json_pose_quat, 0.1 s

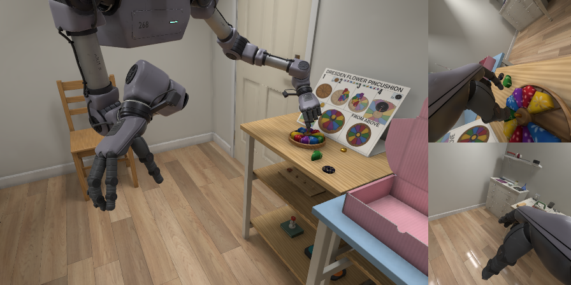R 340 -370 254, 34 -12 -93, -6 -99 10, 96, tips 15 -12 123, 26 105 124, 5 106 125, -16 106 122, -40 102 103. L 425 489 89, 37 -2 -93, -38 91 -17, 27, tips 15 -17 124, 23 -76 125, 5 -43 74, -11 -40 66, -27 -37 59. Base. Camera 706 -634 566, -51 73 -45, 83 56 -1
{"right": {"position": [0.340, -0.370, 0.254], "rotation": [0.056, 0.983, -0.019, 0.173], "gripper": 0.096, "thumb": [0.015, -0.012, 0.123], "index": [0.026, 0.105, 0.124], "middle": [0.005, 0.106, 0.125], "ring": [-0.016, 0.106, 0.122], "little": [-0.040, 0.102, 0.103]}, "left": {"position": [0.425, 0.489, 0.089], "rotation": [0.180, -0.207, 0.960, -0.051], "gripper": 0.027, "thumb": [0.015, -0.017, 0.124], "index": [0.023, -0.076, 0.125], "middle": [0.005, -0.043, 0.074], "ring": [-0.011, -0.040, 0.066], "little": [-0.027, -0.037, 0.059]}, "base": [0.000, 0.000, 0.000]}

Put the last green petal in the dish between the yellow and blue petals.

{"right": {"position": [0.340, -0.371, 0.254]}, "left": {"position": [0.450, 0.457, 0.086], "rotation": [0.177, -0.284, 0.940, -0.072], "index": [0.024, -0.076, 0.125], "middle": [0.005, -0.044, 0.073]}}
